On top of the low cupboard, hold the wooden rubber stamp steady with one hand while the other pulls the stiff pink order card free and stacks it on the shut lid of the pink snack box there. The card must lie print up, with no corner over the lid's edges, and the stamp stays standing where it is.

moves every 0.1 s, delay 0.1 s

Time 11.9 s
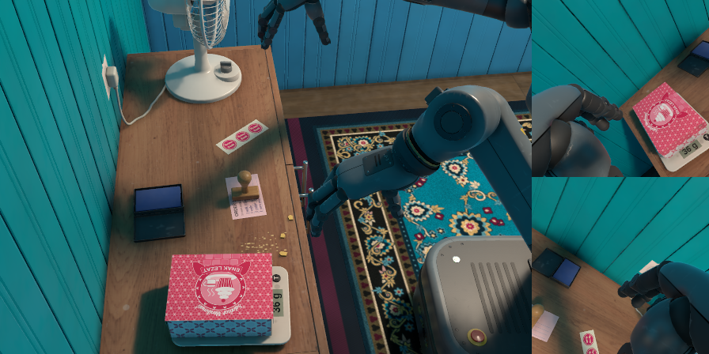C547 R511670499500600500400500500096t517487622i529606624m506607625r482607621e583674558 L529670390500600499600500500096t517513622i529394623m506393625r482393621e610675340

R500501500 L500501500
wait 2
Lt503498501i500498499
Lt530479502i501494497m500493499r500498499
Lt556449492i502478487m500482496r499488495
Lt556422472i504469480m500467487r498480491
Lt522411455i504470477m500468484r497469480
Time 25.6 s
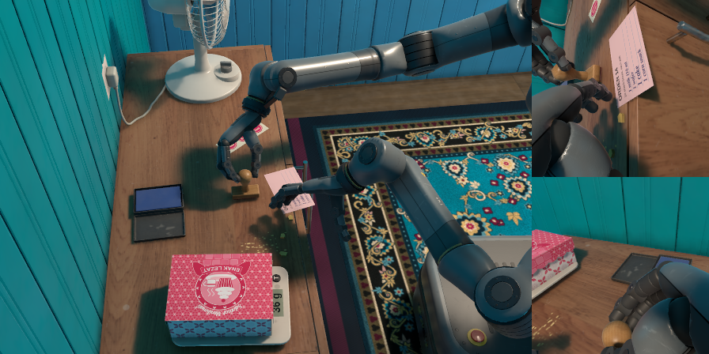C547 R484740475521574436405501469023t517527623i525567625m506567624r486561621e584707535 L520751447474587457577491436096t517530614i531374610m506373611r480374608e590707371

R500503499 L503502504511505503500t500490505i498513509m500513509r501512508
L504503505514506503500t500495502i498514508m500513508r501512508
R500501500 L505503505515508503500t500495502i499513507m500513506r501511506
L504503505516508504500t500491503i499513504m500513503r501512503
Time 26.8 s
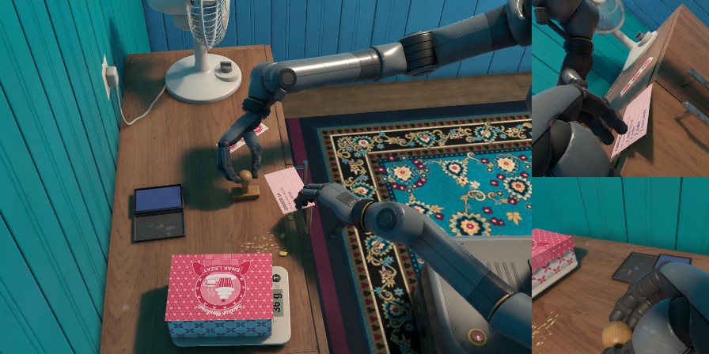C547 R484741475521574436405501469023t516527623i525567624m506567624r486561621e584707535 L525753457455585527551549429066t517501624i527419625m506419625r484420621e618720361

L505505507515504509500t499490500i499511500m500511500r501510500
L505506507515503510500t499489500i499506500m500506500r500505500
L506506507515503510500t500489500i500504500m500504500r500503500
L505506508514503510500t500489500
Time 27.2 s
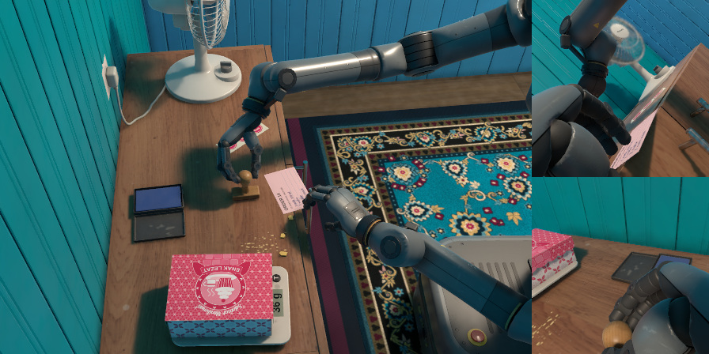C547 R484741475521574436405501469023t516527623i525567624m506567624r486561621e584707535 L527754461446570548538570440041t517488624i526431625m506431625r485431621e630731370

L505506508514502510500t500489500
L505506508515502510500t500497499i500503499m500501499
L505506508515502510500t500498500i500501500m500500499
L504505508514502510500t500498500i500501500
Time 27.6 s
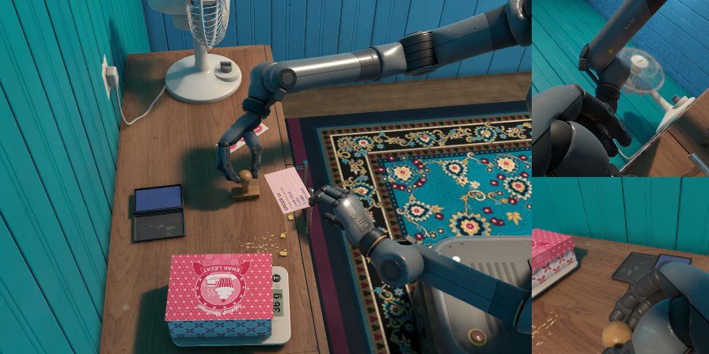C547 R484740475521574436405501469023t516527623i525567624m506567624r486561621e584707535 L529755465439548563524587457029t517478624i525433624m506433624r486432621e636737381

Rt502512498 L505505508513503509500t501492499i500502500m500501500
L504504507511502507500t500497500i500499500m500500501
L502503505507501505500t500499500
L501502502504501503500m500499500
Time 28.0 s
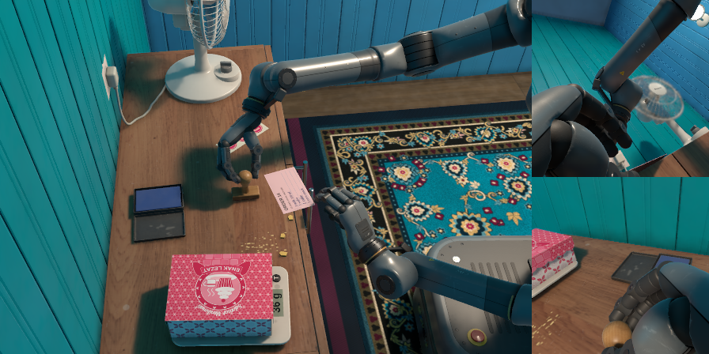C547 R484741475521574436405501469023t517527623i525567624m506567624r486561621e584707535 L531756468436529572512595473024t517474623i525433625m506433625r486432621e634739388

hold
hold
L499501501
L494501500
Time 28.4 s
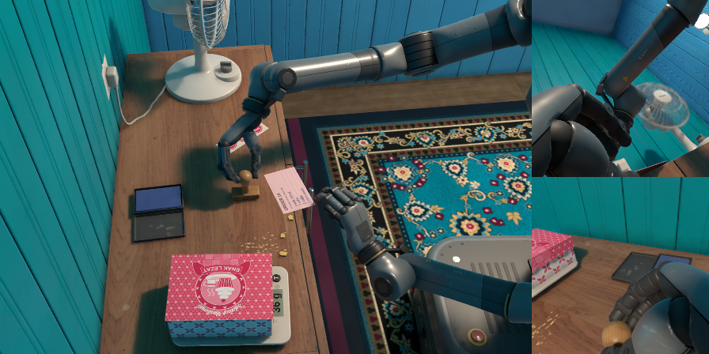C547 R484741475521574436405501469023t517527624i525567624m506567624r486561621e584707535 L531756468437526573510596475026t517474624i525432625m506432624r486432621e634739389

L488502499
L483502499
L481501499t500497500i500503500m500502500r500502500
L482500499t500495500i500505500m500505500r500505500
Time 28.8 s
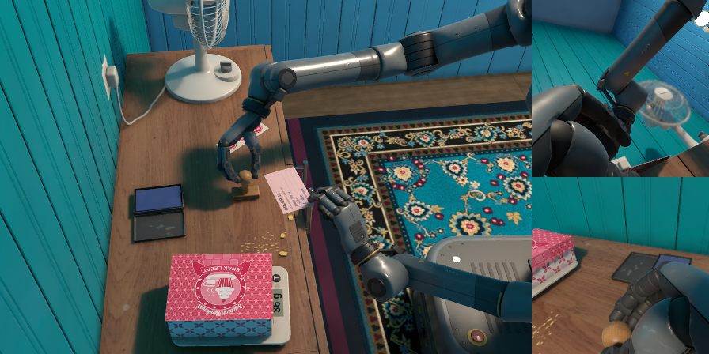C547 R484741475521574436405501469023t517527624i525567624m506567624r486561621e584707535 L525756468437526573510596475026t517474624i525432625m506432624r486432621e627738390

L486501499t500495500i500505500
L492501500t500496500i499505500m500505500r500505500
Lt500496500i499505500m500505500r500505500
Lt500496500i499505500m500505500r500505500
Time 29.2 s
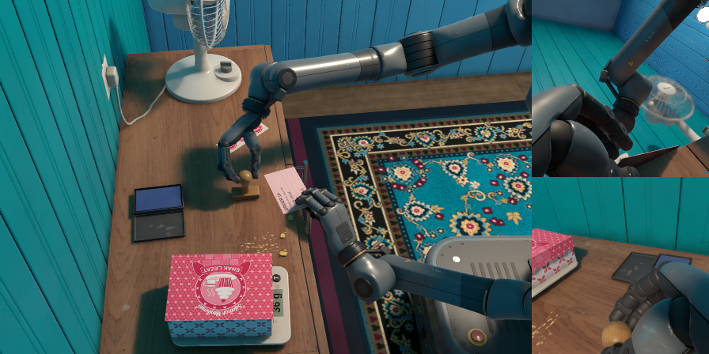C547 R484741475521574436405501469023t517527624i525567624m506567624r486561621e584707535 L520756468437526573510596475015t517469624i525438625m506438624r486437621e624737391

Lt500496500i499506500m500505500r500505500
Lt500496500i499506500m500505500r500505500
Lt500496500i499506500m500505500r500505500
Lt500495500i500505500m500505500r500505500
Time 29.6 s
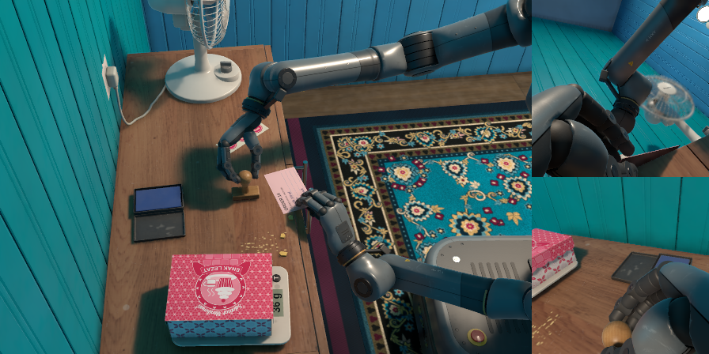C547 R484741475521574436405501469023t517527624i525567624m506567624r486561621e584707535 L520756468437526573510596475004t517464624i524445625m506444625r487444621e624737391

Lt500495500m500504500r500504500
Lt500499500i500503499m500500499r500504500
Lt500495498i500505498m500500499r500505500e498498492
Lt501491496i499507497m500501498e492494483
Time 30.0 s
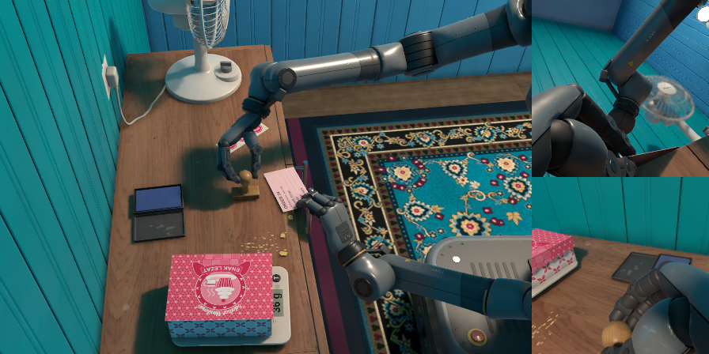C547 R484741475521574436405501469023t517527624i525567624m506567624r486561621e584707535 L520756468437526573510596475000t517463624i524447625m506447624r487449621e623737390

L499501499t501489496m500502499e488491478
Lr500502499e486489478
Li499507497m500502500r500502499e484487479
Le483485481
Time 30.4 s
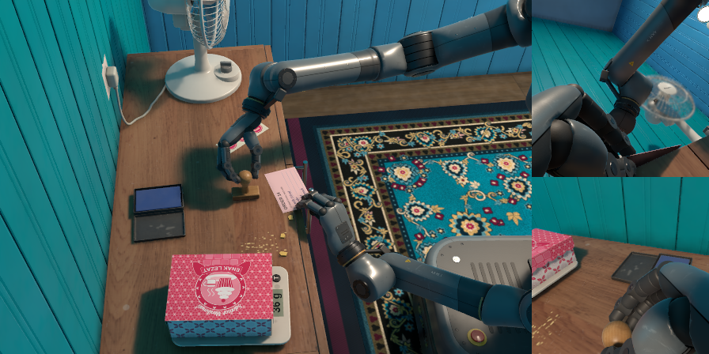C547 R484740475521574436405501469023t517527624i525567624m506567624r486561621e584707535 L520756468437526573510596475000t517462623i524448625m506448623r487451621e617732382

Le482484482
L500501501e480483483
Le479482485
L500497499e485484486
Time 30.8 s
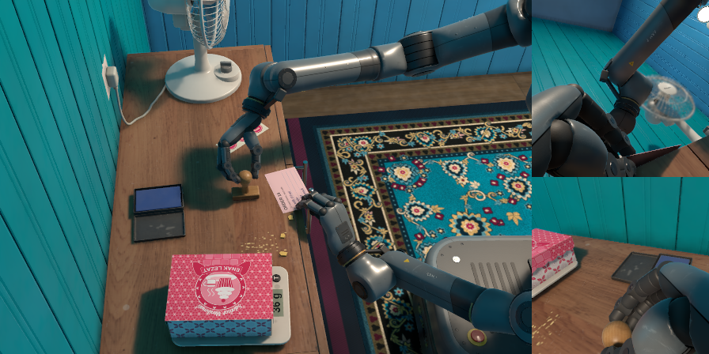C547 R484741475521574436405501469023t517527624i525567624m506567624r486561621e584707535 L520756468437526573510596475000t517462623i524448625m506449624r487451621e608725375

L501489498500499500500e496490486
L503481495500497500500
L505472490499495500500
L504468483499492500500
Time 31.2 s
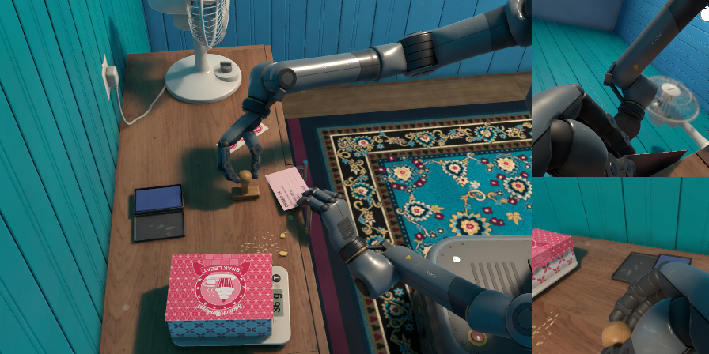C547 R484741475521574436405501469023t517527624i525567624m506567624r486561621e584707535 L521750466434526571511596475000t517461623i524448625m506449624r487451621e611723368

L502470474500487499500
L501473469500483499500
L500474467500481499500e548514498
L498476467500481499500e548517509
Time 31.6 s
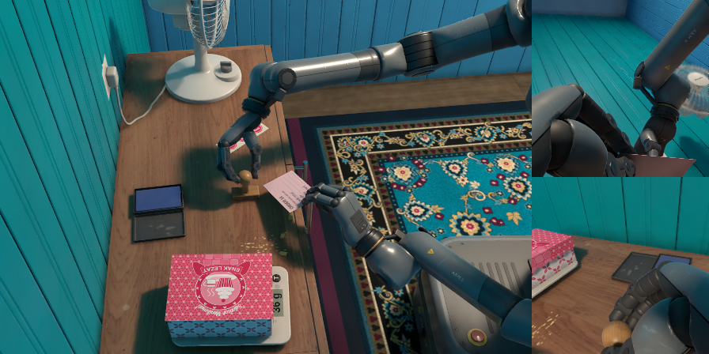C547 R484740475521574436405501469023t517527624i525567624m506567624r486561621e584707535 L522736455422528556518596477000t517461623i524448625m506449624r487451621e629727363

L496478468499481499500e548522523
L494481468499481499500e546525539
L490483467499480498500e538523549
L486486468500480498500e519514536
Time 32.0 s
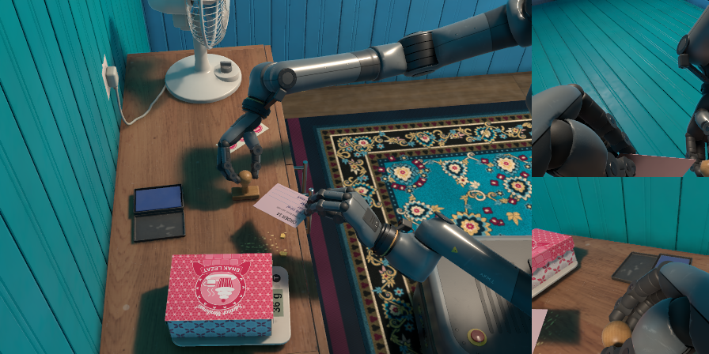C547 R484740475521574436405501469023t517527624i525567624m506567624r486561621e584707535 L519726440410530531525595482000t517461623i524448625m506449624r487451621e647736377

L482488471500481499500e497505511
Rt500512497i500494499 L478492473499482498500e482499495
L474495474499481497500e475498495
L471497475500481496500e472500504
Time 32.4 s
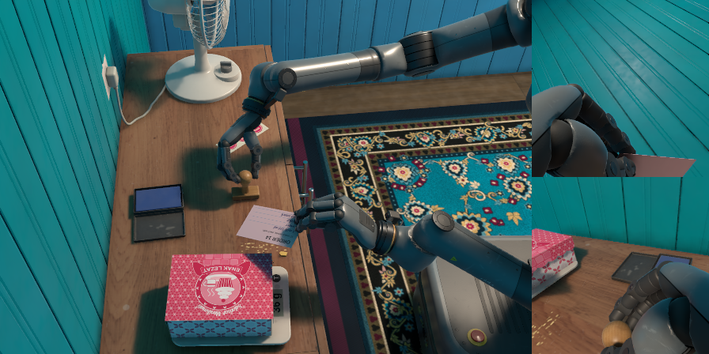C547 R484740475521574436405501469023t517527624i525567625m506567624r486561621e584707535 L510720426405532505532594490000t517461623i524448625m506449624r487451621e642737381

L468498477500482496500
L466499477500482497500
L465500477500481497500
L469504481500483495500
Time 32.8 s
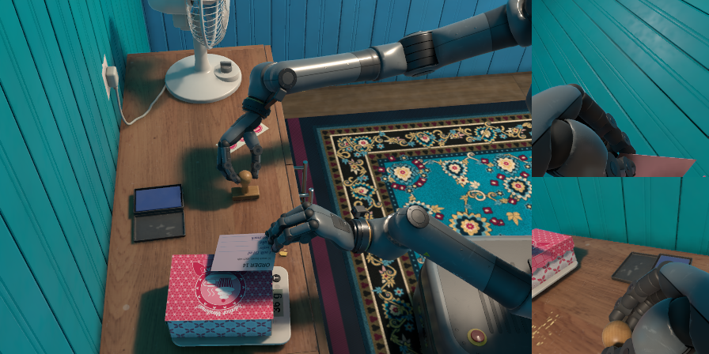C547 R484740475521574436405501469023t517527623i525567625m506567624r486561621e584707535 L496719414410537479538593501000t517461623i524448625m506449624r487451621e629738388

L477511485501487493500t502491497i499506498m500502499
L487517491502491492500
L496522497503495492500e492498501
L501522500503498492500e497499498
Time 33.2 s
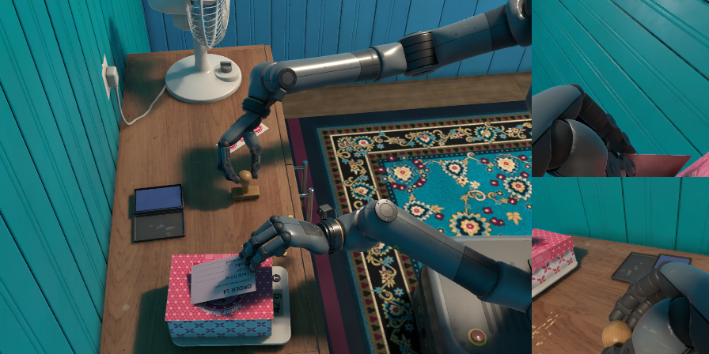C547 R484740475521574436405501469023t517527623i525567625m506567624r486561621e584707535 L488724408419547464546588510000t517461623i524448625m506449624r487451621e621737392

L502518501502499493500e498498496
L501513501502500495500e497498494
L500507500e498498495
Le499499498
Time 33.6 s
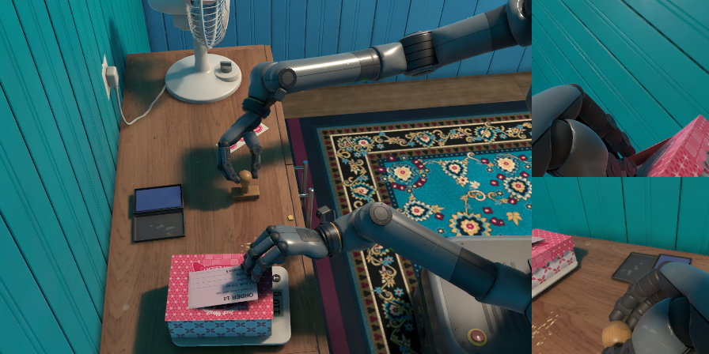C547 R484740475521574436405501469023t517527623i525567625m506567624r486561621e584707535 L488731408424554465553584513000t518463624i524448625m506448624r487451621e621736390

L500502500500500499500
hold
hold
hold
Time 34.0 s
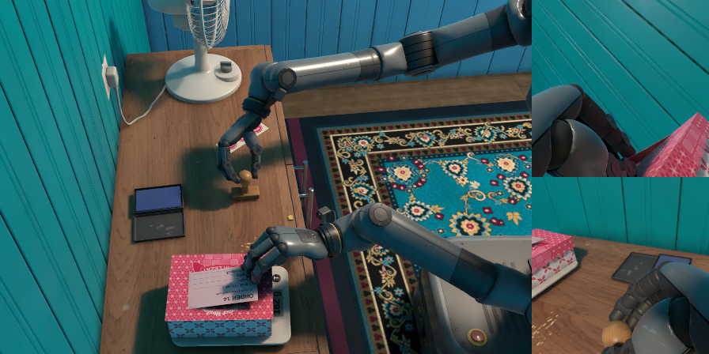C547 R484740475521574436405501469023t517527623i525567625m506567624r486561621e584707535 L488731408424554465554583513000t518463624i524448625m506448624r487451621e621736390

L499500500502496497500t500494498i500504499m500501499r500501500
L497499500503493494500t500499500i500501500m500501500r500501500
L495497499504495490500t500501500i500499500m500499500r500499500
L495496499506497487500t500501500i500498500m500498500r500498499
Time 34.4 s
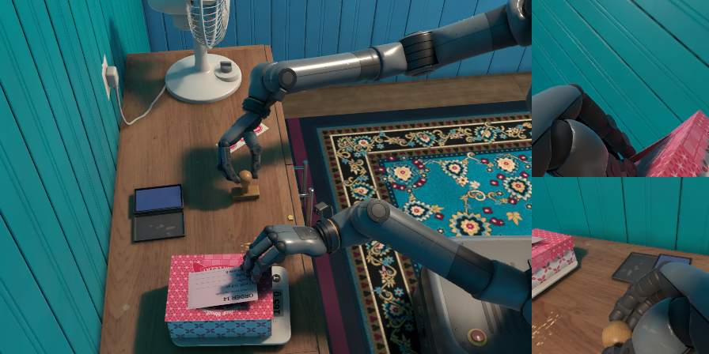C547 R484740475521574436405501469023t517527623i525567625m506567624r486561621e584707535 L488731408429560462557580519001t517465624i524447625m506448624r487451622e618735393

L497497499508498484500t500500499i500497500m500497500r500497500
L499498500508499484500t501501499i500497500m500497500r500497500e481491497
L502499502506499486500t500506499i501492499m500491500r499493500
Rt501509498i500495499m500496499 L505501503505499488500t500507499i501485499m500489500r499488500e487493494
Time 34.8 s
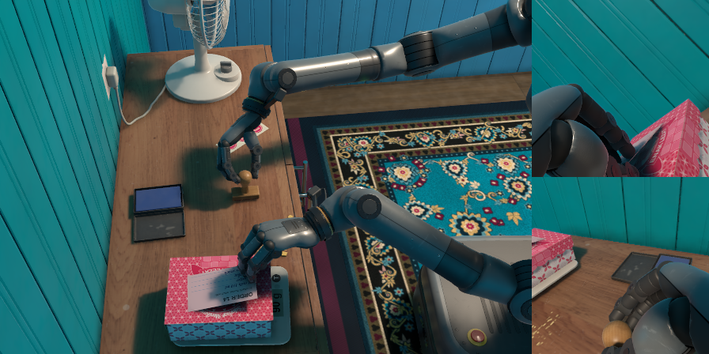C547 R484740475521574436405501469023t517527623i525567625m506567624r486561621e584707535 L487730408446577467573563528007t517468624i524445625m506444624r487448621e611732393

Rt500503500i500498500m500499500 L508501504504500492500t500507500i501485499m500490501e492495494
Rt500499500i500501500m500501500r500501500 L510499504503500495500t500501500i500495500m500497501r499493500
Rt500499500i500501500m500501500r500502500 L512496505t500504501i500497501m500495501r499491500
Rt500498500i500502500m500502500r500503500 L514490507t500509500i501493500m500490500r499490500
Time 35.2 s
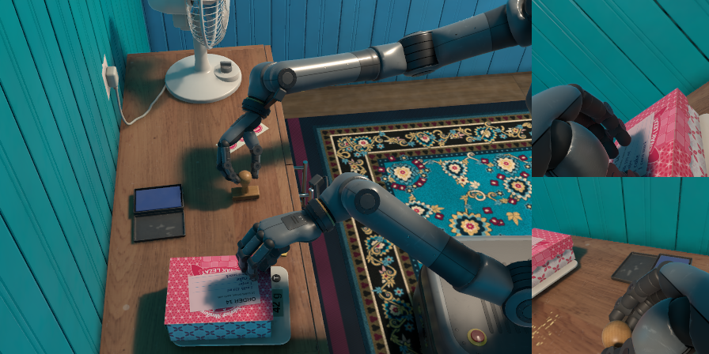C547 R484740475521574436405501469026t517526624i525569625m506568624r486562621e584707535 L491730410455585472579553531025t517474623i525432624m506435624r486436621e610732391

Rt500498500i500502500m500502500r500503500 L515482508t500514500i501487500m500486500r499485500
R500500500t500493500i501506500m500506500r499507500 L516474507t500513500i501487500m500486500
R499497503t500489500i501510500m500511500r499516500 L515469507t500507500r499490500
R498491507t500486500i501513500m500514500 L514468507
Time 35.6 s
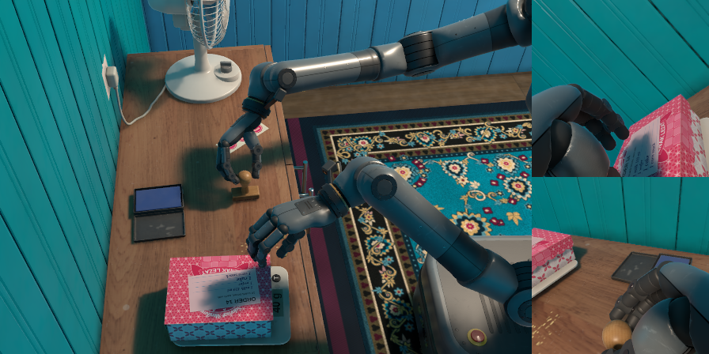C547 R484740475521574436405501469034t517522624i526573625m506573625r486568621e584707535 L498720413455584472579553531052t517488624i527419625m506419625r485421621e610732392

R496482512m500509500r499511500 L510475505
R494474518r499507500 L506484503
R492471520m500501500 L503493502
R493473519e494482511 L501498501
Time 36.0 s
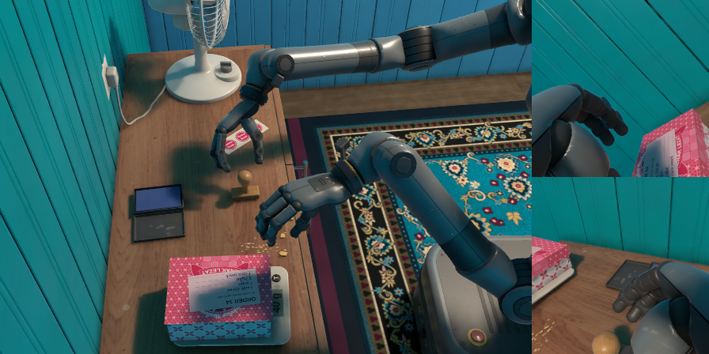C547 R482731481521574436405500469057t517510624i527584625m506583625r484582621e582702538 L502710415455584472579553531056t517489624i527417625m506417625r484417621e608731393

R495480515e495486509
R497488509
R499494504
hold
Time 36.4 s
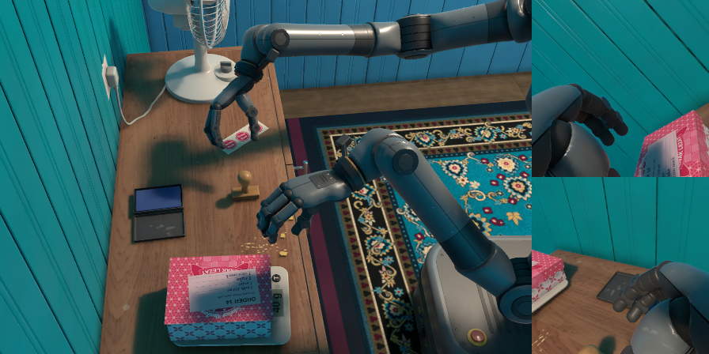C547 R480723487521574436405501469058t517510624i527584625m506584625r484584621e581699541 L502710415455585471579553531056t517489624i527417625m506417625r484417621e608731393

R500501500
hold
hold
hold
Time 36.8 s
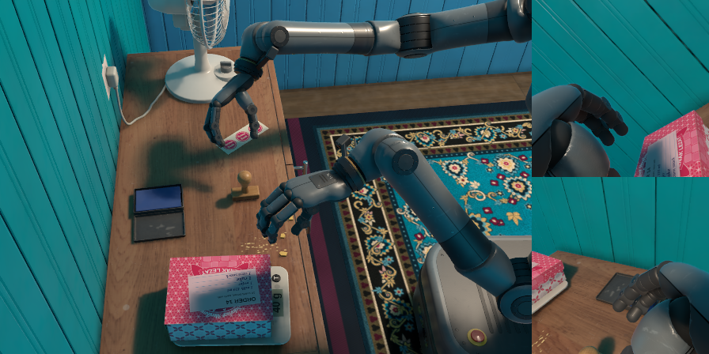C547 R480723487521574436405501469058t517510624i527584625m506584625r484584621e581698541 L502710415455585471579553531056t517489624i527417625m506417625r484417621e608731393

hold
hold
hold
hold
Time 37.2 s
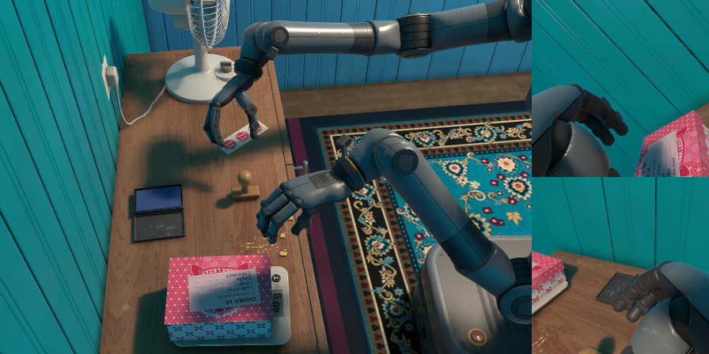C547 R480723487521574436405501469058t517510624i527584625m506584625r484584621e581698541 L502710415455585471579553531056t517489624i527417625m506417625r484417621e608731393

done
